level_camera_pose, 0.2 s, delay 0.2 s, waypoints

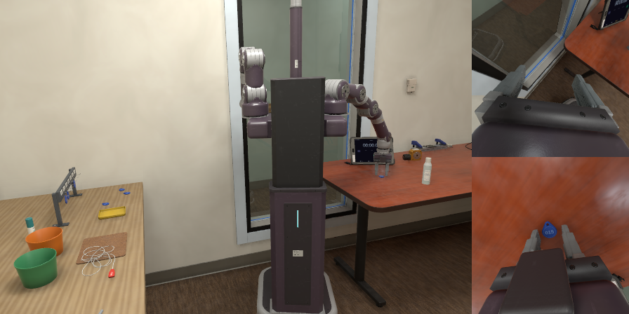R 834 687 1915, -1 100 -2, -94 0 33, 45. L 155 391 2022, 47 70 54, 72 4 -69, 94. Base. Camera 710, -1 27 96, 100 5 0
R708672729499600498406500533045 L539598755547570554572504431094 B500500500

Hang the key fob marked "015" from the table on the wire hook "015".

R709674729499600499406500533045
